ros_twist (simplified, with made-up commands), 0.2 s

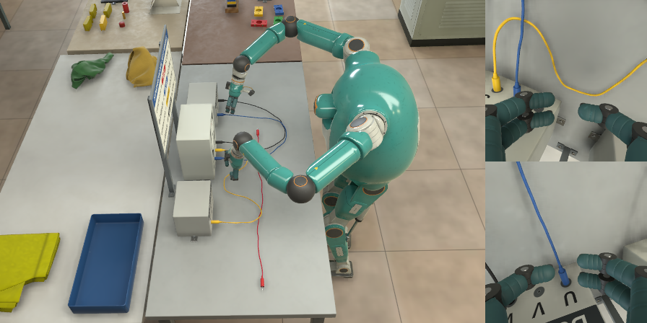R 557 -145 931, 21 17 -96, 9 98 19, 24, tips 0 -21 129, 12 20 131, -12 20 131. L 519 217 932, 28 -22 -94, -27 91 -30, 25, tips 0 22 129, 12 -20 131, -12 -20 131. Base. Camera 285 1484 2385, 10 -67 -74, -99 -10 -4

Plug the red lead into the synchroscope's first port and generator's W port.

right_twist: {linear: {x: -0.065, y: 0.026, z: 0.018}, angular: {x: 0.06, y: -0.12, z: -0.71}}
right_gripper: {position: 0.024}
right_thumb: {thumb_x: 0.000, thumb_y: 0.000, thumb_z: 0.000}
right_index: {index_x: 0.000, index_y: 0.000, index_z: 0.000}
right_middle: {middle_x: 0.000, middle_y: 0.000, middle_z: 0.000}
left_twist: {linear: {x: -0.089, y: 0.205, z: 0.023}, angular: {x: 0.07, y: -0.06, z: 0.69}}
left_gripper: {position: 0.025}
left_thumb: {thumb_x: 0.000, thumb_y: 0.000, thumb_z: 0.000}
left_index: {index_x: 0.000, index_y: 0.000, index_z: 0.000}
left_middle: {middle_x: 0.000, middle_y: 0.000, middle_z: 0.000}
cmd_vel: {linear: {x: 0.000, y: 0.000}, angular: {z: 0.00}}
